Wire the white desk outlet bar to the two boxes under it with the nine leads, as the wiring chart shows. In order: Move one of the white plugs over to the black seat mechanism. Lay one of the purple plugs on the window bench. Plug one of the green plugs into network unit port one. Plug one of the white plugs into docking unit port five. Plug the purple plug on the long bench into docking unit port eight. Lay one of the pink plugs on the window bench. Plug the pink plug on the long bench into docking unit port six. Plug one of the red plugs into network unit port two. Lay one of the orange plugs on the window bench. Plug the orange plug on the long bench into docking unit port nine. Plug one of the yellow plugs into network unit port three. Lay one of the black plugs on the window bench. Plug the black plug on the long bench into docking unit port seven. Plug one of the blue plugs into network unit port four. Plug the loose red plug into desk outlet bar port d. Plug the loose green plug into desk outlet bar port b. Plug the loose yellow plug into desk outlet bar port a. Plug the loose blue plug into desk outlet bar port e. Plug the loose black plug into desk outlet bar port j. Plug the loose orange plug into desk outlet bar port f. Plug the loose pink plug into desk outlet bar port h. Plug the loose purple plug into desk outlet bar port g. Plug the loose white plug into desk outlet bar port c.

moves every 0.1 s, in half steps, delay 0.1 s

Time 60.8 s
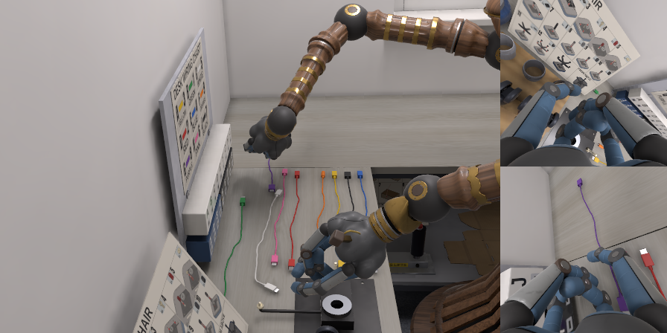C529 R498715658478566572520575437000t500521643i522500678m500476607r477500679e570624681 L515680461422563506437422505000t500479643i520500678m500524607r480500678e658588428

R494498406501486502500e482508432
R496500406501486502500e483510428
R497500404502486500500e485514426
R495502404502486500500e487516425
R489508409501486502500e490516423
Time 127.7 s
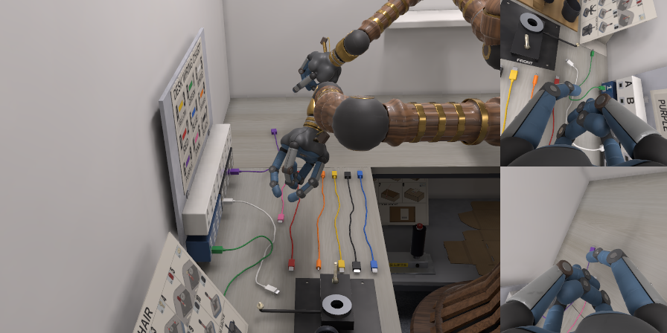C529 R534690734433565536558576469000t500524639i520500679m500475600r480500679e666604755 L512696567460566436465425444000t500476639i520500678m500525601r480500678e548620512

R514468526501460504500e591500506 L493516605502468499500e494470653
R514468528499462504500e579490499 L495514606502470499500e506470654
R514470528499462504500e559466488 L494514608504470501500e518480655
R513472524499468504500e539458483 L495520604504470501500e525494650
R509478514500478502500e520468486 L495534598504472501500e528522641
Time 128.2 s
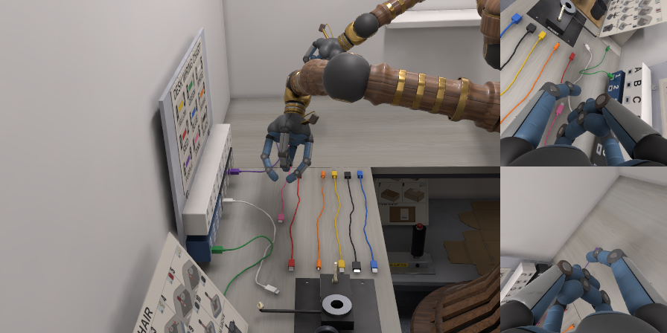C529 R537682740423563511563577491000t500524639i520500679m500475600r480500679e685597753 L511701597482566428483425436000t500476640i520500678m500525600r480500678e550614554

R504484507500486502500e504480491 L495552581504476501500e524556615
R501492502e499492498 L495572552504484501500m500500511e514574578
Re494500501 L498584524504492501500e507574547
L501586506e504566526
L501574496e502556517
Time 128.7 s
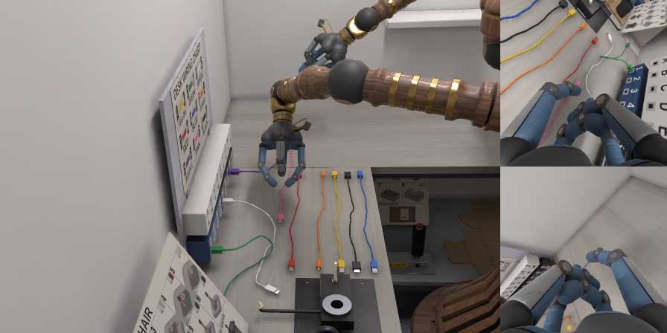C529 R537680742422563507563578495000t500524640i520500679m500475599r480500679e687594751 L511721611492568427492426433000t500476639i520500678m500525601r480500678e554630574

L501550494
L503528497
L500512498
hold
hold
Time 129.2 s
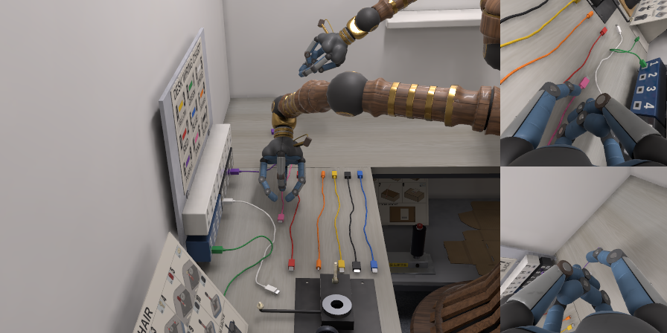C529 R537680742422563507562578495000t500524639i520500679m500475600r480500679e687594751 L511728611491568427492427432000t500476640i520500678m500525600r480500678e554636574

L503498497
hold
hold
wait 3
R501496494 L501498494
hold
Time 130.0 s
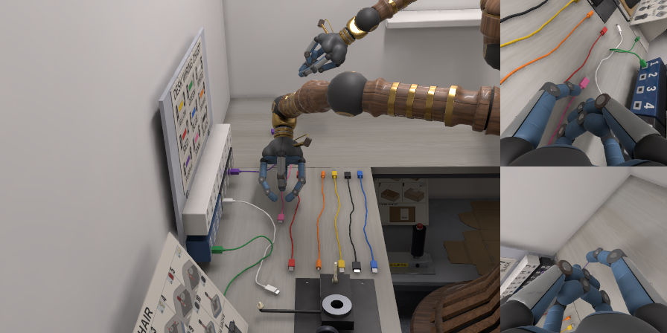C529 R537680742422563507563578495000t500524639i520500679m500475600r480500679e687594751 L511728610491568427492427432000t500476640i520500678m500525600r480500678e554635574

L501498494
hold
hold
L503500497
L501510486500502500500
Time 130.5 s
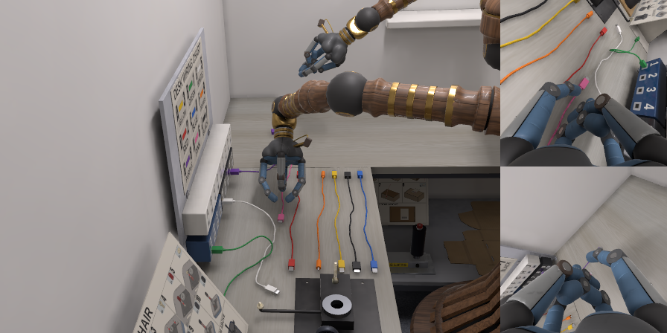C529 R537680741422563507563578495000t500524639i520500679m500475599r480500679e687594751 L511729610491568427492427432000t500476639i520500678m500525601r480500678e554635573

L501524478500504500500
L502532476500504500500
L501532478500504500500
L500526482e500512500
L499518485
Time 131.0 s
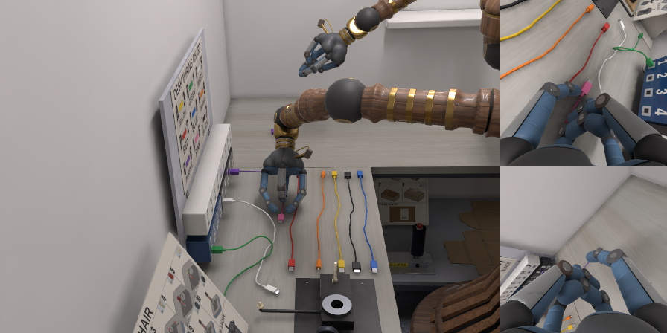C529 R537680741422563507563578495000t500524639i520500679m500475600r480500679e687594751 L510737604489568427490427433000t500476640i520500678m500525600r480500678e552638570

L500516492
L501520494i500499501r499499501
L501518494i500495503r498495503
L501514494i501489503r496489504
Li504482504r494484505
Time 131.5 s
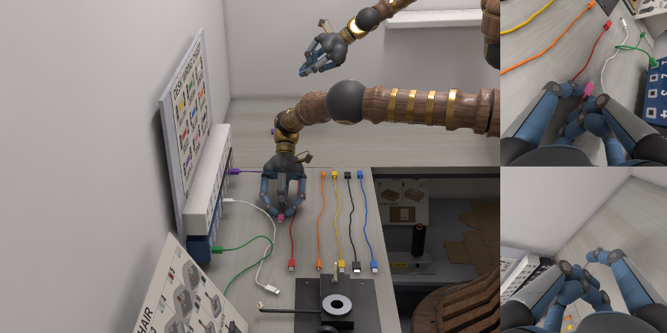C529 R538680741422563507562578495000t500524640i520500679m500475599r480500679e687594751 L510738604489567427490426433000t500476639i517506678m500525600r483505678e553639571

Li507482504r491482505
Li489485498r509486499
Li478490486r522491486
hold
Li484491488r517491487
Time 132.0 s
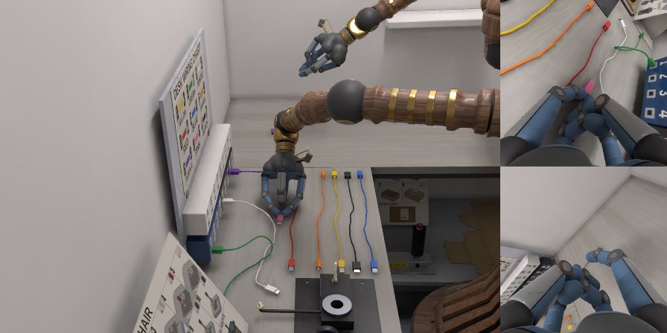C529 R537680741422563507562578495000t500524639i520500679m500475599r480500679e687594751 L510738604489567427491426434000t500476639i511503676m500524601r489503676e553640571

hold
hold
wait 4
L503512495
L504508491
L503502486
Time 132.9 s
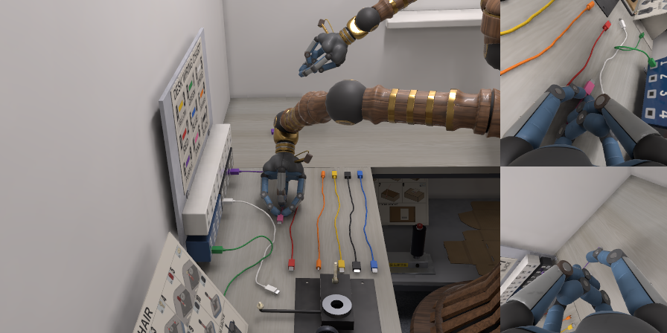C529 R537680741422563507562578495000t500524639i520500679m500475599r480500679e687594751 L510738603489567427490426434000t500476639i511503676m500524601r489502676e552639570

L502496484
L502492484502500499500
L503488488502502499500i483498489r518498488
L502472500502508500500
Rm500500512 L499454512500516500500i482500488r518500488e503466505
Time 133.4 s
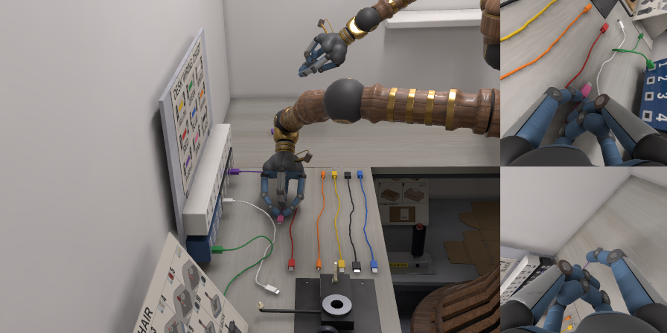C529 R537680741422563507563578495000t500524639i520500679m500475599r480500679e687594751 L510735601488568428489427433000t500476639i511494676m500524601r489494676e551635566

L497446520498526500500i481498487r519498487e506456510
L495450521498532500500i480497486r520497486e505458505
L494468517500534500500e503464497
R501498496 L493484511500534500500e501474494
L494494507498534501500e503478497
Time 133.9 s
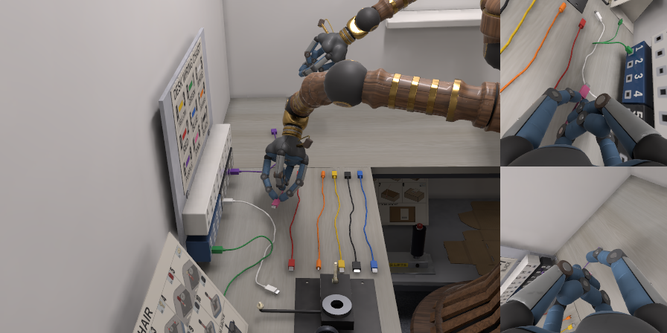C529 R537680741422563506562578495000t500524639i520500679m500475599r480500679e687594751 L508724607469568433471427439000t500476639i511490676m500525600r489490676e551623565

L492494508500534502500
L494496509500534500500
L494496507500534500500
L492496506500534500500e494494476
L492494506500534500500e490504467
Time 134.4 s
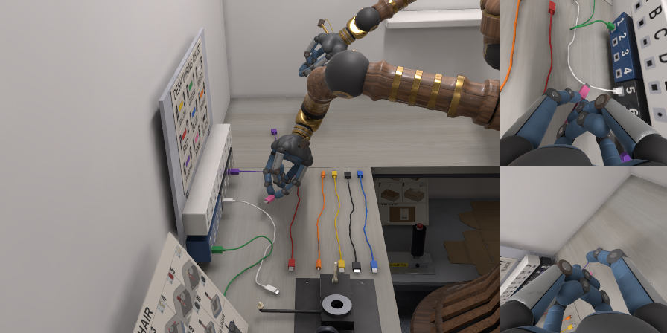C529 R537680741422563506562578495000t500524639i520500679m500475599r480500679e687594751 L504723610449567446453426452000t500476640i511490676m500525600r489490676e551617560

L492496506501534502500
L492496506501534502500
L490494506500534500500e493496468
L490494506500534500500e490506456
L490496506500532502500e492504459
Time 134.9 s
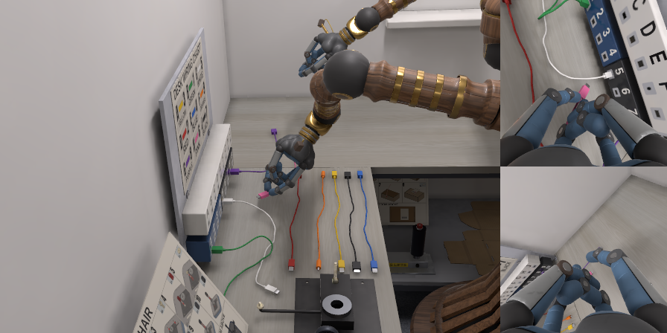C529 R537680741422563506562578495000t500525639i520500679m500475599r480500679e687594751 L501722613434566465441425470000t500476639i511490676m500524600r489490676e549616550

L490496506501534502500e496492466
L490496506502534500500e498486465
L491494504500534500500e495500453
L490494506500534500500e493510445
L488496505502534500500e494510447
